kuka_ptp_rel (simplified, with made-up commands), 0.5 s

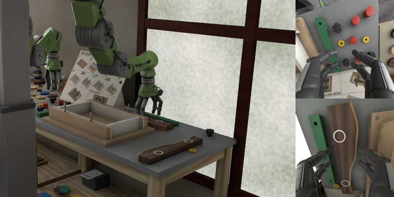R joints -18 21 14 56 146 103 -10, 578 -43 827, 11 0 -99, -99 7 -11, 70, tips 19 -43 146, 18 43 147, -18 43 146, -18 -43 146. L joints 38 -17 50 72 131 134 -12, 380 431 892, 0 -1 -100, 26 97 -1, 34, tips 18 25 146, 18 -25 147, -18 -25 147, -18 25 147. Torso joints 794. Base. Camera -701 -1202 1333, 71 66 -24, 68 -73 4

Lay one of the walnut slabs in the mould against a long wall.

R: PTP_REL {A1 -0.08, A2 1.60, A3 -2.34, A4 -2.32, A5 1.81, A6 -4.02, A7 1.50}
R: GRIP(70.6)
L: GRIP(34.2)
